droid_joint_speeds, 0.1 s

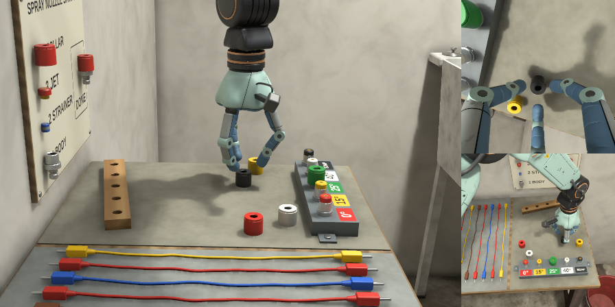R joints 38 39 97 8 38 -50, 396 -325 47, -1 0 -100, 99 12 -1, 39, tips 0 -28 146, 24 13 147, -24 14 147. Torso joints 272. Camera 229 575 373, 19 -92 -33, -98 -21 2

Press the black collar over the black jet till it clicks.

[0.00, 0.00, 0.00, 0.00, 0.00, 0.00, 0.72, 0.000, 0.000, 0.000, 0.000, 0.000, 0.000, 0.000, 0.000, 0.000, 0.000]
